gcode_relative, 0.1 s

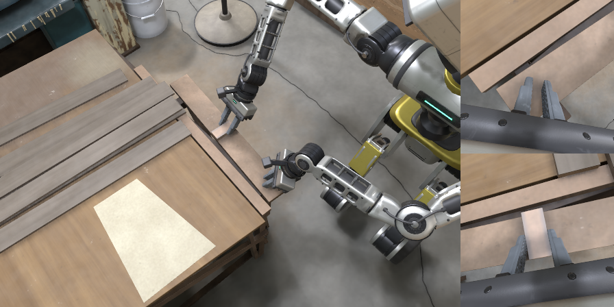R 382 -467 20, 56 -4 -83, -8 -100 0, 34. L 417 -237 14, 32 -40 -86, -78 -62 0, 16. Camera 795 121 1133, -28 -40 -87, -75 65 -5

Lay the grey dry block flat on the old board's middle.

T1 G91 G1 X0.0 Y0.0 Z0.0 A0.0 B0.0 C0.0 S0.0
T2 G91 G1 X0.0 Y0.0 Z0.0 A0.0 B0.0 C0.0 S16.1
